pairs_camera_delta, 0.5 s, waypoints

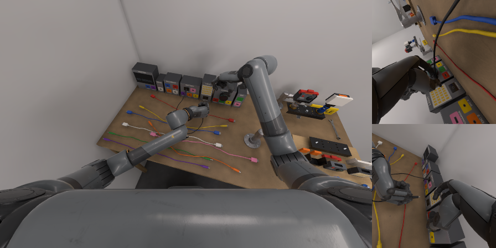R 180 -166 641, -6 50 86, -70 -64 33, 18, tips 17 22 107, 26 70 109, 6 43 75, -13 40 66. L 94 -108 700, 22 -64 73, -97 -23 10, 0, tips 24 -47 121, 25 -64 123, 6 -35 76, -12 -33 68. Base. Head 0 58. Camera 1440, 0 -53 -85

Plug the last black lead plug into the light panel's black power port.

R: position x=+2 y=+1 z=+2 rotation rx=-0.1 ry=+0.1 rz=+0.0 grip=+1 thumb thumb_x=+0 thumb_y=-1 thumb_z=+0 index index_x=+0 index_y=+0 index_z=+0 middle middle_x=+0 middle_y=+0 middle_z=+0 ring ring_x=+0 ring_y=+0 ring_z=-1 | L: position x=+15 y=-22 z=+58 rotation rx=-1.4 ry=-5.0 rz=+2.1 thumb thumb_x=+3 thumb_y=-23 thumb_z=-13 index index_x=-1 index_y=+18 index_z=-7 middle middle_x=+0 middle_y=-1 middle_z=-1 ring ring_x=+0 ring_y=+0 ring_z=+0 | base forward=+0 left=+0 turn_left=+0.0
